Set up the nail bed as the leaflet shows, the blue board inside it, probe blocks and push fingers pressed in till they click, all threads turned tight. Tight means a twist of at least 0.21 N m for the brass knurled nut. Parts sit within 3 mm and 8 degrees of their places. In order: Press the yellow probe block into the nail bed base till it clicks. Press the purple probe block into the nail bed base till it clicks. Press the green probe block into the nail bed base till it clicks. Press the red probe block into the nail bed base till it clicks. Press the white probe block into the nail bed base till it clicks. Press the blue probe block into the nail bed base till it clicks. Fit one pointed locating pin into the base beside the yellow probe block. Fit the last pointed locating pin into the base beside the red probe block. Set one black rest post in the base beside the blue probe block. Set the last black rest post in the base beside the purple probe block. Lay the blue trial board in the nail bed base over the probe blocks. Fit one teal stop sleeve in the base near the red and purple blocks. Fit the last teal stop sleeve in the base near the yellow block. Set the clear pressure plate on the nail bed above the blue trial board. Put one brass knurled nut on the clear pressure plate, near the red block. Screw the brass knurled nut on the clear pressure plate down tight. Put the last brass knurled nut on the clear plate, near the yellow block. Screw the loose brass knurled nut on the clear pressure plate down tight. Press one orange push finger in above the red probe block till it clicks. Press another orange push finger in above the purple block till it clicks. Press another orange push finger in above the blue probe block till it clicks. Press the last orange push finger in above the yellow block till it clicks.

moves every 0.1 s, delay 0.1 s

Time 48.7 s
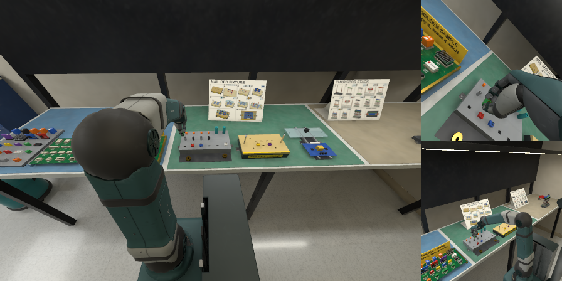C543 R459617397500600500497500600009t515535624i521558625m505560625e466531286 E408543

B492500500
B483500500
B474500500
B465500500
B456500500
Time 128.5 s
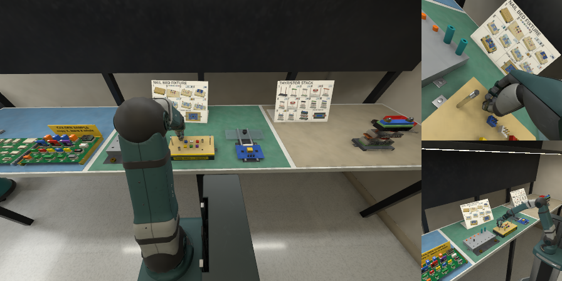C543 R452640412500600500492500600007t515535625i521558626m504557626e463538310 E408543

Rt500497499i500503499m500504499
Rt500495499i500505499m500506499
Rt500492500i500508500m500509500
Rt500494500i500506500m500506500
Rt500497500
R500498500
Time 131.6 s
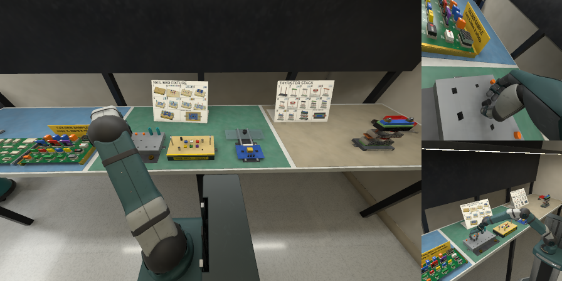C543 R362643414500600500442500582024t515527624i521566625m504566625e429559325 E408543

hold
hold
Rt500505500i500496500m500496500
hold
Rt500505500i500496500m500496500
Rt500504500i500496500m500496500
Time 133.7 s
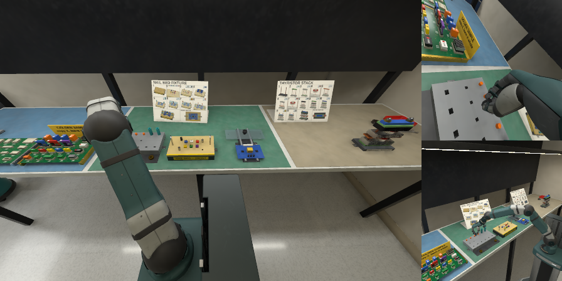C543 R370625412500600501445499583007t515536624i521559626m504555625e435551320 E408543

R554478491499507500500t501508498i500495498m500498499
R557485491500508500500i499494498m500497499
R559490491500508500500
R560494490499509499500
R561497490499509499500
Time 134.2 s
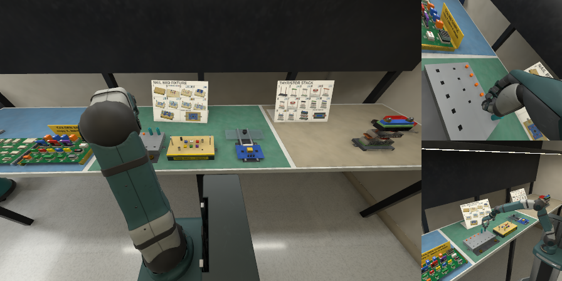C543 R397616407499600501457499590006t515536625i521559626m504555625e449539307 E408543

R561499491499510499500
R561500491499511499500
R561500491500511500500
R561500491500511499500
R562501490500512499500
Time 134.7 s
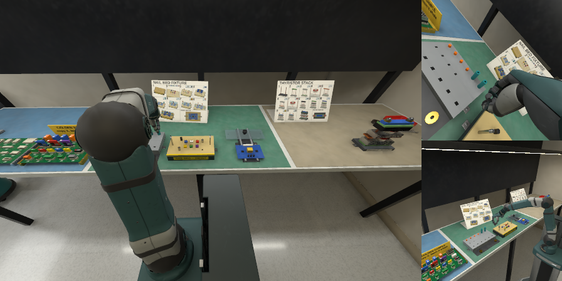C543 R427616401499600501474499597006t515536625i521559626m504555625e460533295 E408543

R562502491499512499500
R562503491499513499500
R562504491499513499500
R563507490500513499500
R562511490500514499500
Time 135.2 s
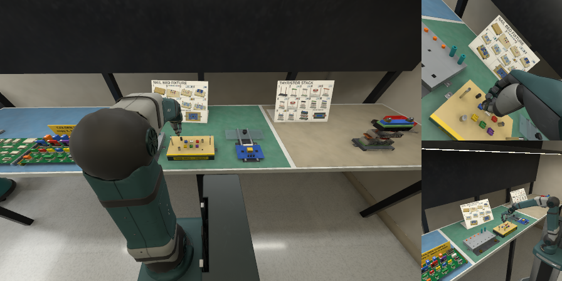C543 R456617396499600500496500600006t515536625i521559626m504555625e465531287 E408543

R560517491500514500500
R556523491500513499500
R547529493500510499500
R533533495500507499500
R519532497
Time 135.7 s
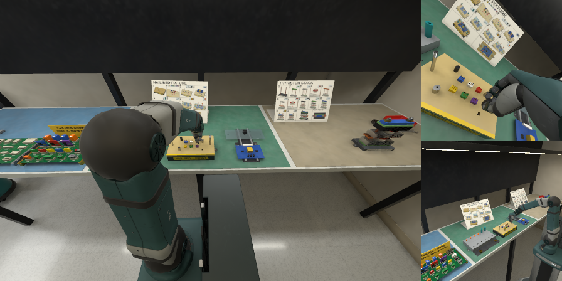C543 R482628392499600500517500599006t515536625i521559626m504555625e468531286 E408543

R509525498
R504515499t501505498i500495498m500499499
R502507500
hold
Ri500496499
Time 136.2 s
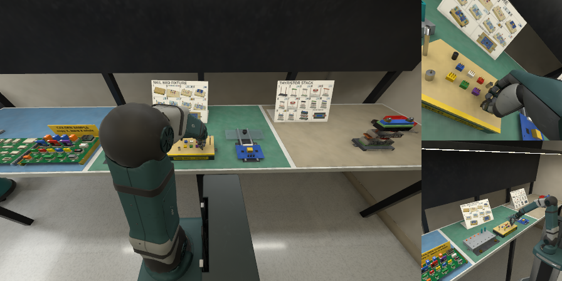C543 R485637391500600500519500598006t515535624i521559625m504555625e470532292 E408543

hold
hold
R501501500
hold
R501503499
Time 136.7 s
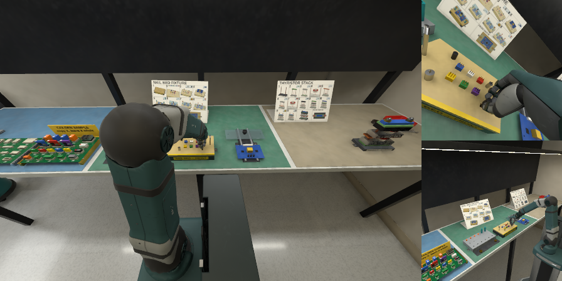C543 R485637391500600500519500598006t515536624i521559626m504555625e470532292 E408543

R500503499
R500504500
R500504500
R500504500
R500504500
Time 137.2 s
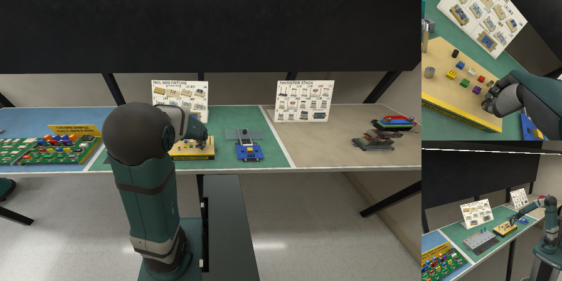C543 R485639391500600500519500598006t515536624i521559626m504555625e470532293 E408543

R500504500
R500504500
hold
hold
R500500500
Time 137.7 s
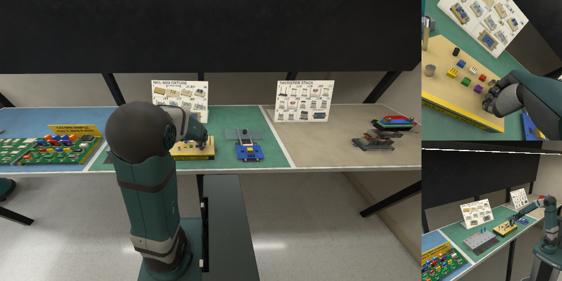C543 R485640391500600500519500598006t515536624i521559626m504555625e470533295 E408543

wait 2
Rt500503499i500498499m500499500
Rt501500500i500500501m500499500
Rt500498500i500502500m500502500
Rt500496500i500504500m500505500
Rt500492500i500508499m500510500
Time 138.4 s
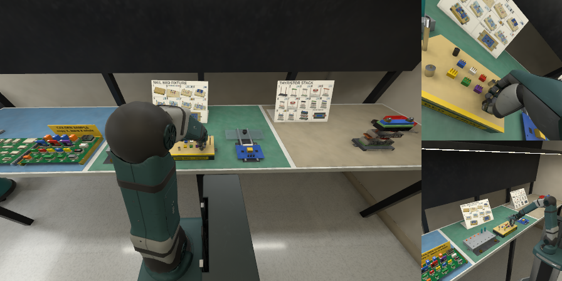C543 R485640391500600500519500598009t516534624i521560626m504556625e470533295 E408543

Rt500494500i500506500m500509500
hold
hold
R500495500
R500486500
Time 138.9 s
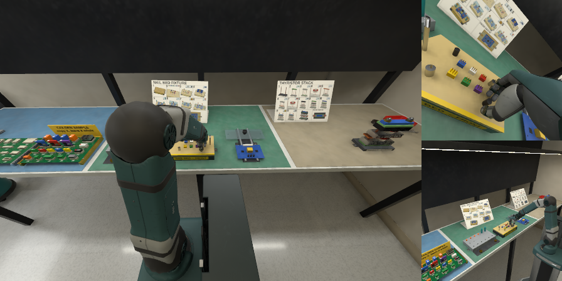C543 R485640391500600500519500598024t515528624i522567626m504566625e470533295 E408543

R500476500
R499467500
R497464502
R495467504500499500500
R493476506499498500500
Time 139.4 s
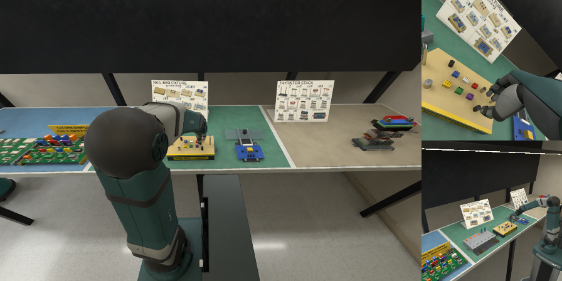C543 R485626392500600500518500598024t515527624i522567626m504566625e469531287 E408543

R492486507499498500500
R493494506500498500500
hold
R498500500
hold
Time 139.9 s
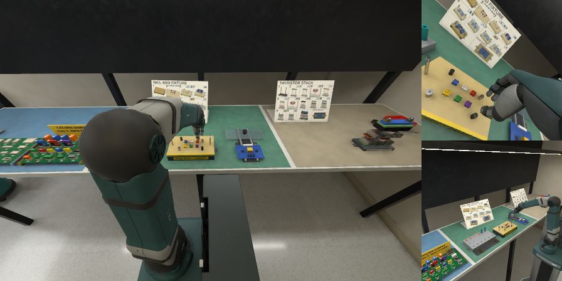C543 R482621394500600500515500599024t515527624i522567626m504566625e468531286 E408543

R499500500
hold
B499500500
B494500500
B484500500
B471500500
B459500500
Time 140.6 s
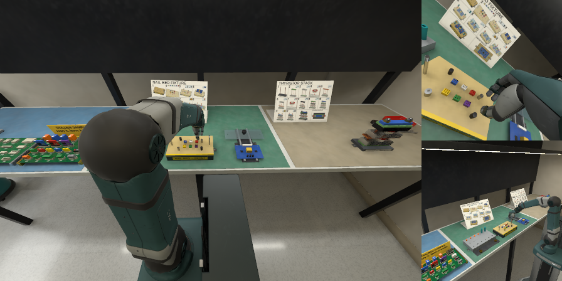C543 R482621394500600500515500599024t515527624i522567626m504566625e469531286 E408543

B450500499
B443500499
B436500499
B432500500
B431500499
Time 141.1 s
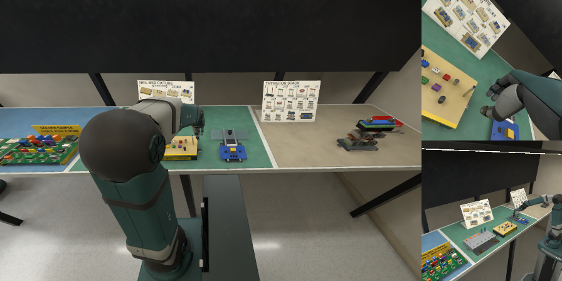C543 R482621394500600500515500599024t515527624i522567626m504566625e469531286 E408543

B432500499
B434500499
B440500500
B448500500
B457500500
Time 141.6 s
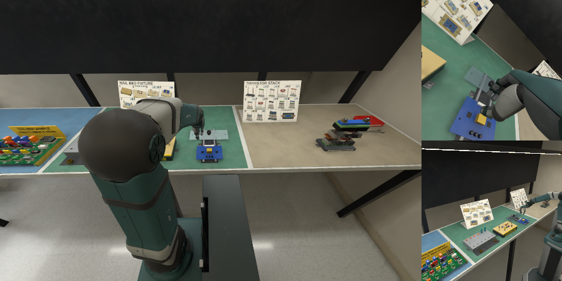C543 R481621394500600500515500599024t515527624i522567626m504566625e468531286 E408543

B468500499
B480500499
hold
hold
hold
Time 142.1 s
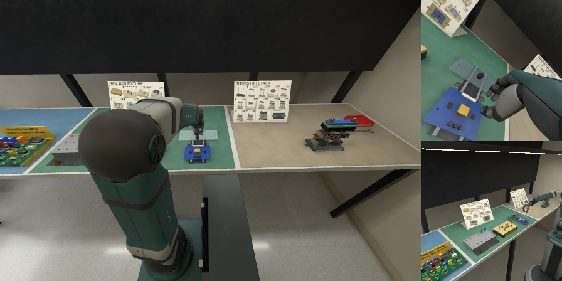C543 R481621394500600500515500599024t515527624i522567626m504566625e468531286 E408543

hold
R501500500500501501500t500499500m500502500
R500500500500506504500t500494500i500506499m500507500
R500500500501512508500
R502500500501520514500i500504500
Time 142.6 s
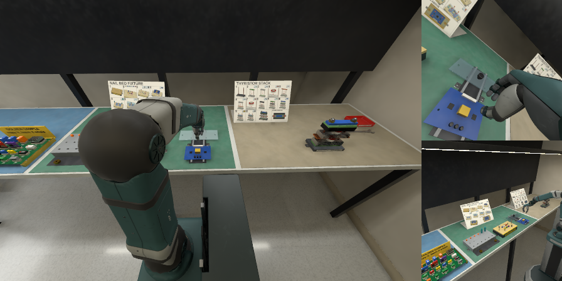C543 R482621394498600500519500598028t515526624i522568625m504569625e468531286 E408543

R503500499500526518500t500498500
R503501499497529520500
R502501500495530520500
R503501500493531520500
R503500499491531519500
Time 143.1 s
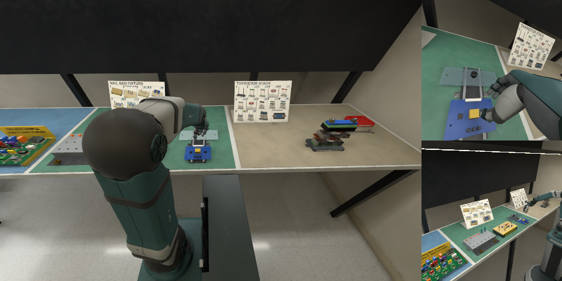C543 R481621394469595505558515580036t515521624i522572625m504573625e469531287 E408543

R502501499488531517500
R501501500486531516500
R501501501484531514500
R501501500482530512500
R501501500480530510500
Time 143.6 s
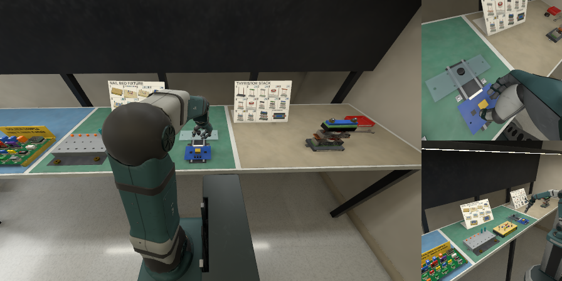C543 R481621394446583511581549533036t515521624i522572625m504573625e471533294 E408543

R500502500479530508500
R499504501478529505500
R499506501477529503500
R499508501477529500500
R498510500477529497500
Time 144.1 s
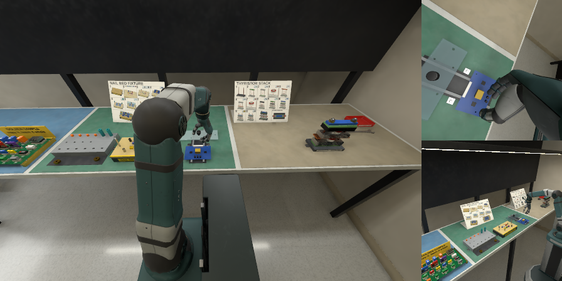C543 R481622394441580511575559468036t515521624i522572625m504573625e473539310 E408543

R497512500478530495500
R497514501479529492500
R497517501480529489500
R498519501482530486500
R497521500485529483500
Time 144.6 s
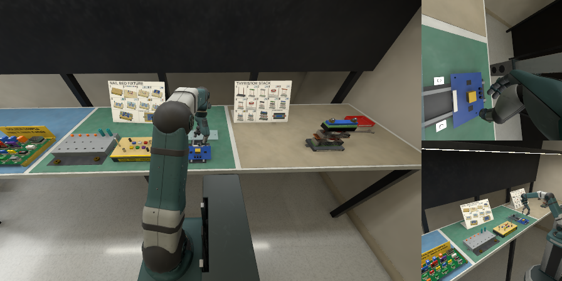C543 R480629394456590506548529417036t515521624i522572625m504573625e474550327 E408543

R496522500487527482500
R497520500490524483500
R498518501494519485500
R499515500497512490500
R499512499499506495500
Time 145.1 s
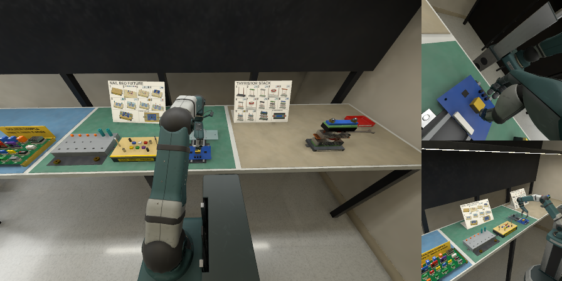C543 R480640394486599500509501400036t515521624i522572625m504573625e472560337 E408543

R500508500
R500503500500501499500
hold
hold
hold
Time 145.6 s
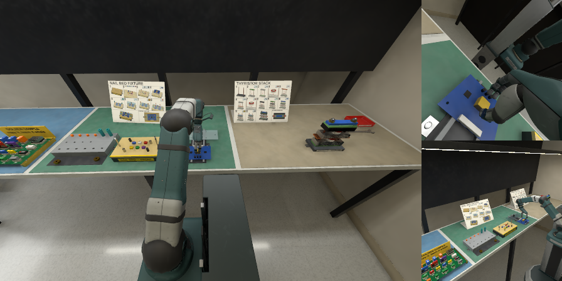C543 R479643394491600500503500400036t515521624i522572625m504573625e472562339 E408543

R499508500
R498516500500499500500
R498518500
R499514500
R499508499
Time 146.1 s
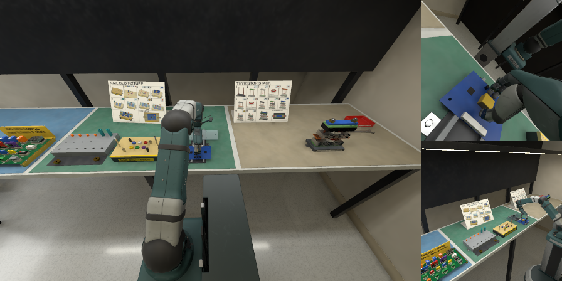C543 R479649394491600499504500400036t515521624i522572625m504573625e472563340 E408543

hold
R500500500
hold
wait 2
Rt500505500i500495500m500496500
hold
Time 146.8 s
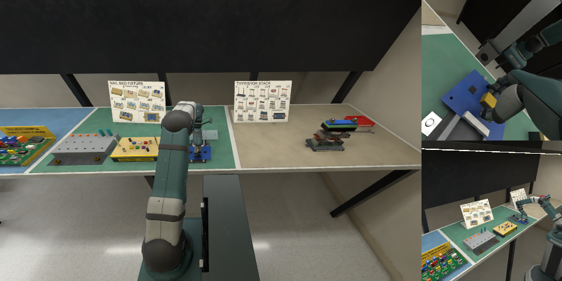C543 R479650394491600500504500400036t515522624i522572625m504573625e472564341 E408543

Ri500495500m500496500
Rt500504500i500495500m500496500
Ri500495500m500496500
Rt500504500i500499500m500496500
Rt500499500m500496500
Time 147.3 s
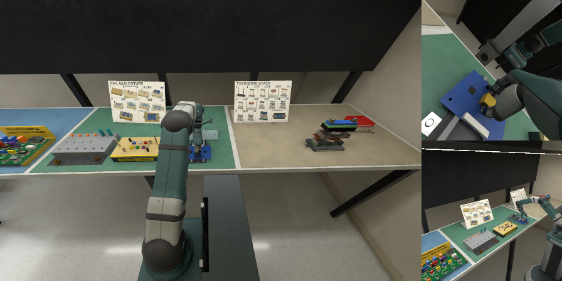C543 R479650394491600500504500400024t515527625i522565626m504566625e472564341 E408543

Rt500502499i499497499m501500500
Rt500507498i499493498m500499499
Rt501512497i499492498m500498499
R500494500t501513497i500491498m500497499
R500483500
R500474500502495504500
R501472501504486511500
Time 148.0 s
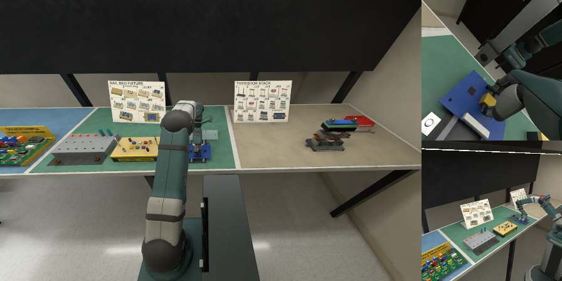C543 R479647394491600499504500400022t515528624i521564626m504565625e472563340 E408543

R503472501506479516500
R503474502508476518500
R503475502510475517500
R502477502513475515500
R502478502515475513500
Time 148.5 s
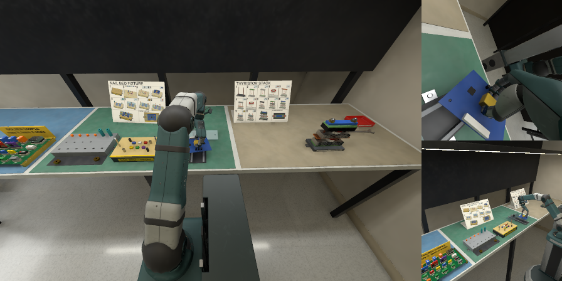C543 R479633395465594503536517408022t515528624i522564626m504565625e473555333 E408543

R501480502516474511500
R501482502517474509500
R501485502518474507500
R501486501519474505500
R500488501520474502500
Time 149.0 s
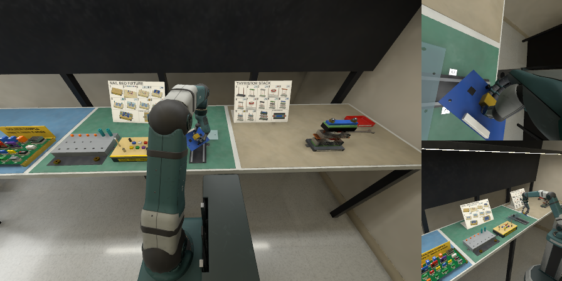C543 R479623397445583508565549442022t515528624i522564626m504565625e474545320 E408543

R500490502520475500500
R500492502520475498500
R500493502520475497500
R500495501519474495500
R500497501518474493500
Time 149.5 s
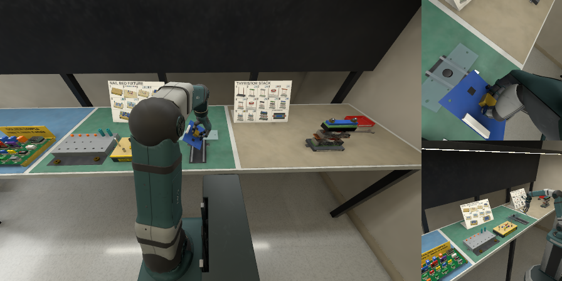C543 R479619398441580510580560497022t515528624i522564626m504565625e472536305 E408543

R499498502517474491500
R499498502516474490500
R499499502515474488500
R499499502514474487500
R498499502512474486500
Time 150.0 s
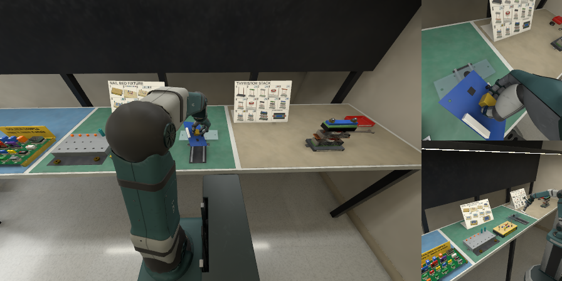C543 R479618399450586508577540550022t515528624i522564626m504565625e470533294 E408543

R497499502509474485500
R497499503508473483500
R497499503506473483500
R497499503505474482500
R497499503503474482500
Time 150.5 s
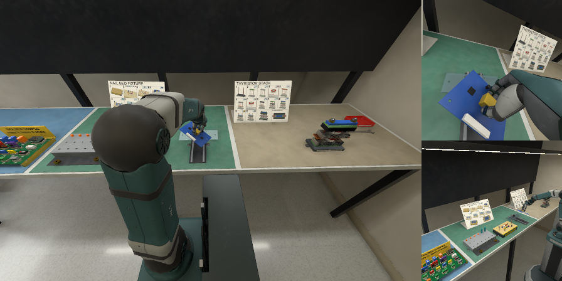C543 R479618400473596504550510586022t515528624i522564626m504565625e469532290 E408543

R497499502501475482500t502511497m500496498
R496499502500477484500
R496499502499480486500
R497500502499484489500
R498500501499489492500
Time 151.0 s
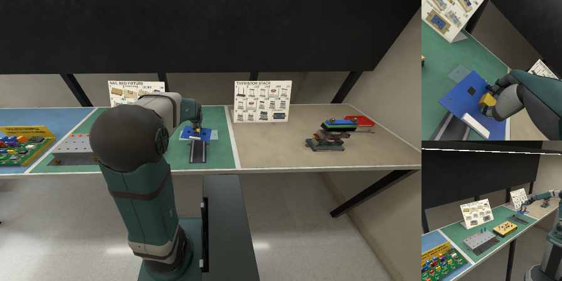C543 R478618401502600501510499599022t516528624i522564626m504565625e468532290 E408543

R499500501499493496500
R499499500499497498500
hold
R500500500
hold
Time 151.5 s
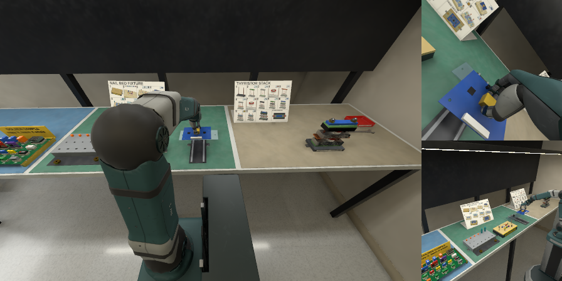C543 R478618401509600500499500600022t516528624i522564626m504565624e468532291 E408543

hold
hold
B502500500
R500499500 B510500500
B521500500
B533500500
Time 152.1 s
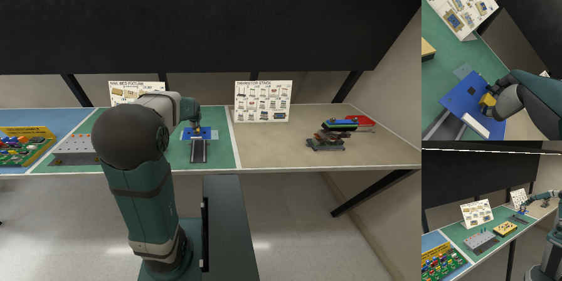C543 R478618401509600500499500600022t516528624i522564626m504565624e468532291 E408543

B543500501
Rm500498499 B552500501
B559500501
B565500500
B569500500
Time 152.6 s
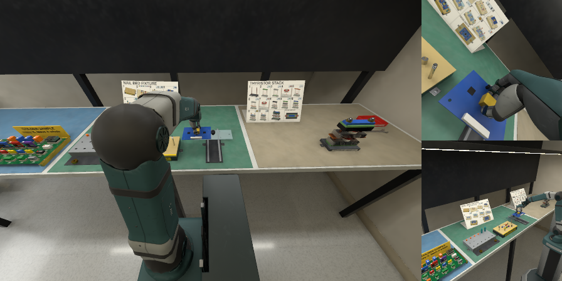C543 R478618401509600500499500600022t516528624i522564626m504565625e471532291 E408543

B570500501
B569500501
B568500501
B563500500
B557500501
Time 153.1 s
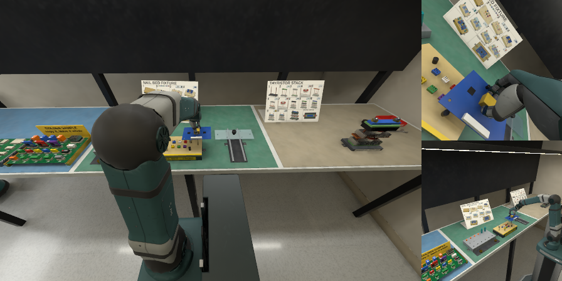C543 R478618401509600500499500600022t516528624i522564626m504565625e472532291 E408543

B549500500
B540500500
B529500500
B518500501
hold
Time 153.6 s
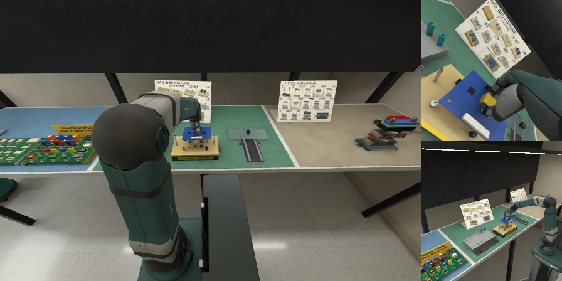C543 R479618401510600500499500600022t516528624i522564626m504565625e470532291 E408543

hold
hold
hold
hold
hold
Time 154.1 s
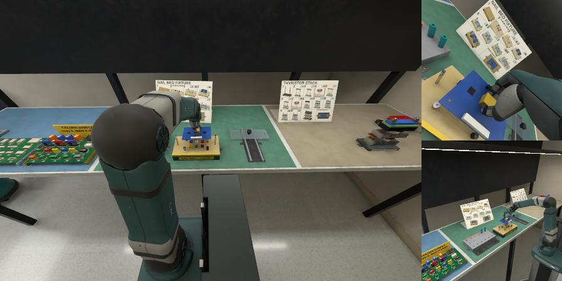C543 R478618401509600500499500600022t516528624i522564626m504565625e468532291 E408543

R499509500
R496518501501499500500
R495525501
R495526501501499500500
R496522500501499500500
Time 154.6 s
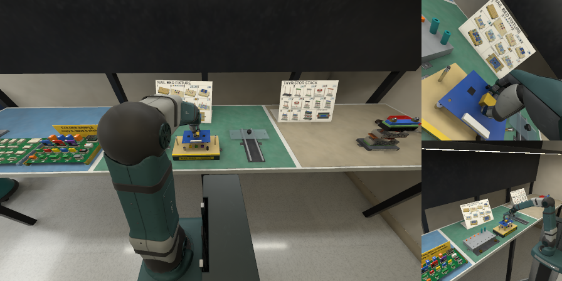C543 R477625402509600501498499600022t516528624i522564626m504565625e468532294 E408543

R497515500
R499507500
hold
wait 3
R500501500
R500502500
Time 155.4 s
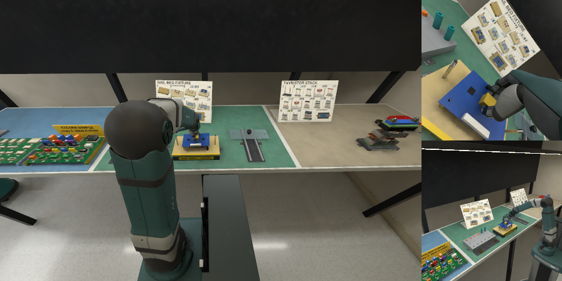C543 R476631402509600502497499600022t516528624i522564626m504565625e469533297 E408543

R500503499
R500503499
R500503500
R500503500
R500503500
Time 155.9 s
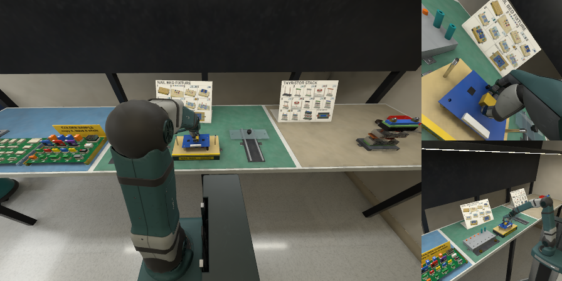C543 R476633402509600502497499600022t516528624i522564626m504565625e469534298 E408543

R500503500
R500503500
R500503500
R500503500
R500503500
